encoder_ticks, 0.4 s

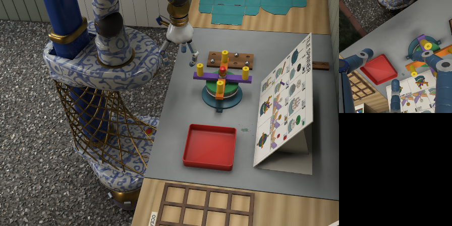R joints 24 4 10 103 -1 73 -60, 427 -99 256, 0 -1 -100, 69 73 -1, 78, tips 0 -53 147, 38 22 147, -38 22 147. Torso joints 495. Base. Camera 984 -1105 1228, -36 58 -73, 88 46 -7
2324,2097,2163,3221,2032,2876,1362,78,0,-53,147,38,22,147,-38,22,147,495,0,0,2048

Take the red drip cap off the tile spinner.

2264,2147,2182,3174,2023,2873,1641,54,0,-36,147,28,17,147,-28,17,147,495,0,0,2048
